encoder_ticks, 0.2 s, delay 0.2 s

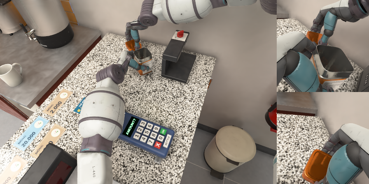R joints -1 129 10 81 100 -35 59, 847 -650 53, 7 11 -99, 78 -63 -1, 75, tips 21 5 154, 29 100 155, 5 100 155. L joints 121 -11 -87 57 113 -33 32, 737 -530 56, -50 -63 -59, -78 62 0, 67, tips 22 -15 153, 30 -102 154, 6 -103 155. Torso joints 269. Camera 448 27 652, 30 -51 -80, -90 -42 -7
2032,3513,2163,2965,3182,1645,2725,75,21,5,154,29,100,155,5,100,155,3424,1924,1058,2692,3338,1671,2406,67,22,-15,153,30,-102,154,6,-103,155,269

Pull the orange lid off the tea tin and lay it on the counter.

1993,3514,2156,2967,3147,1688,2770,61,21,11,154,29,96,154,5,98,154,3423,1922,1060,2687,3339,1666,2404,69,22,-14,153,30,-103,154,6,-104,155,269
